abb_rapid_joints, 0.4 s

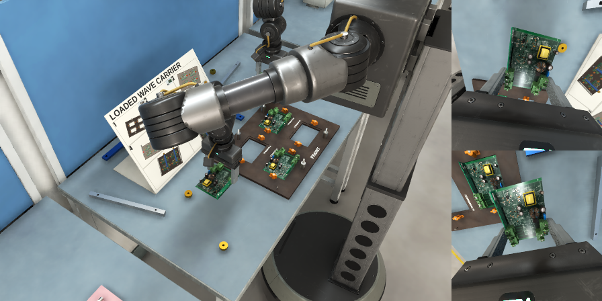R joints 84 22 -117 116 -66 -18 -86, 401 -169 119, 0 0 -100, 100 -6 0, 79. L joints 82 51 -121 130 -63 -27 66, 331 323 119, 0 0 -100, 99 -13 0, 79. Torso joints 920. Base. Camera -65 1007 1049, 34 -60 -73, -88 -48 -1
T_ROB_R: MoveAbsJ [83.9,22.5,-117.1,115.9,-65.6,-17.7,-85.8], vmax, fine, tool0;
T_ROB_R: g_MoveTo 79.2;
T_ROB_L: MoveAbsJ [82.3,51.0,-120.7,129.8,-63.1,-26.5,66.0], vmax, fine, tool0;
T_ROB_L: g_MoveTo 79.1;
Set_torso [919.8];
Set_base [0.0,0.0,0.0];

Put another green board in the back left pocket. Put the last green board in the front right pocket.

T_ROB_R: MoveAbsJ [80.1,10.3,-119.5,129.6,-70.9,-27.0,-58.6], vmax, fine, tool0;
T_ROB_R: g_MoveTo 69.4;
T_ROB_L: MoveAbsJ [81.1,27.5,-118.8,129.1,-68.1,-26.6,91.6], vmax, fine, tool0;
T_ROB_L: g_MoveTo 69.4;
Set_base [-0.1,0.0,0.0];
